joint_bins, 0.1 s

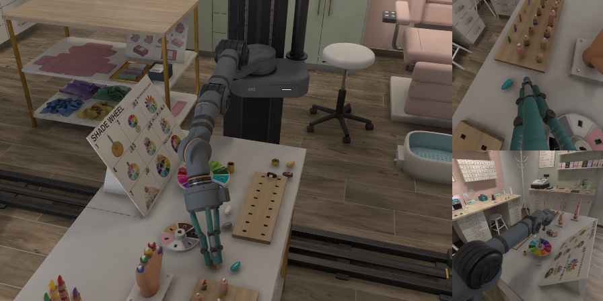R joints 40 -28 88 20 24 41 -90, 889 -156 27, 68 19 -71, 57 -74 35, 19. Torso joints 703. Base. Camera 1769 -139 985, -82 1 -57, 1 100 1

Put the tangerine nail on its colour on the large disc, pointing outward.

136 120 125 130 127 134 121 0 128 128 128 128
